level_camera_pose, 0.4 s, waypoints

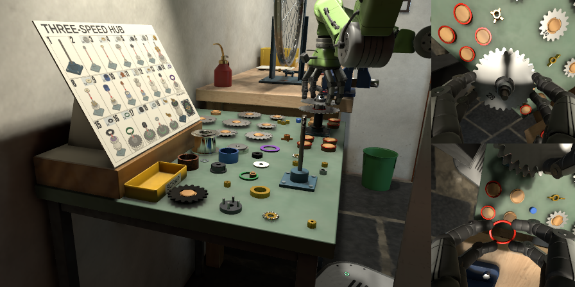R 385 200 1257, 0 100 0, -100 0 5, 24, tips 19 -21 131, 18 20 131, -18 16 130, -18 -17 131. L 330 194 1110, 0 100 0, -44 0 90, 90, tips 19 54 148, 18 -52 147, -18 -52 147, -18 56 147. Base. Camera 1111, 0 30 95, 100 -1 0
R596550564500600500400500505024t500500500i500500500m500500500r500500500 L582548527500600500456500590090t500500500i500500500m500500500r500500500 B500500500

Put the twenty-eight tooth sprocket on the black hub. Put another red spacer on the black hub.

R596550564500600500400500505010t500504498i500492496m500498499r500504497 L582551527500600500456500590075t500487500i500521500m500522499r500476500
